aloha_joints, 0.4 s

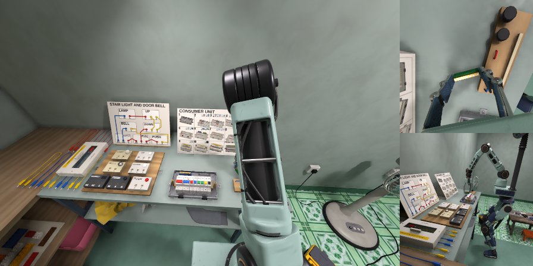R joints -17 39 -31 116 34 34 27, 456 -72 36, 0 -1 -100, -90 -44 1, 69. Torso joints 350. Base. Camera 3 139 696, 76 4 -65, 5 -100 0
[-0.295, 0.676, -0.549, 2.029, 0.588, 0.598, 0.464, 0.50, 0.350, 0.000, 0.000, 0.000]

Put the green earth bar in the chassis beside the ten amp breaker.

[-0.332, 0.620, -0.572, 2.045, 0.543, 0.625, 0.469, 0.42, 0.350, 0.000, 0.000, 0.000]
